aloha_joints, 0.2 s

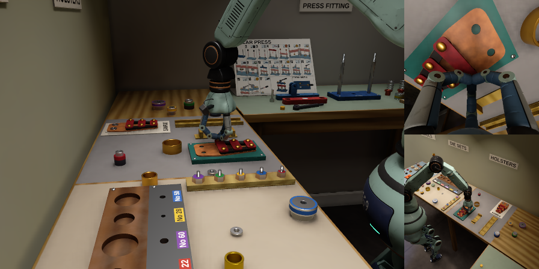R joints 32 37 101 7 35 15, 410 -274 30, 0 -1 -100, 60 -80 1, 0, tips 0 -5 130, 5 4 130, -6 4 130. Torso joints 272. Base. Camera 336 659 379, 12 -93 -33, -99 -13 0
[0.560, 0.645, 1.765, 0.123, 0.612, 0.267, 0.00, 0.000, -0.005, 0.130, 0.005, 0.004, 0.130, -0.006, 0.004, 0.130, 0.272, 0.000, 0.000, 0.000]

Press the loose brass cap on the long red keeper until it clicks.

[0.558, 0.665, 1.757, 0.125, 0.607, 0.268, 0.06, 0.000, 0.006, 0.122, -0.011, -0.006, 0.116, 0.011, -0.006, 0.116, 0.272, 0.000, 0.000, 0.000]
